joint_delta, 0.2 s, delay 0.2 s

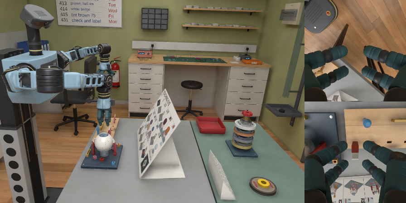R joints 104 40 -109 111 97 -78 -23, 430 -127 117, 0 0 -100, -2 100 0, 23, tips 19 -20 131, 19 20 131, -19 20 131, -19 -20 131. L joints 138 93 -123 131 -81 103 90, 335 343 202, 0 0 -100, 64 77 0, 20, tips 19 18 109, 19 -18 109, -19 -18 109, -19 18 109. Torso joints 725. Base. Camera 684 -1223 638, -1 94 -34, 100 3 3

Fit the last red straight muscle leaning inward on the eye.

R477498486496474522502501i500499500m500500500r500500500 L500500500500500500500501t500499500i500500500m500500500r500499500 B500500500
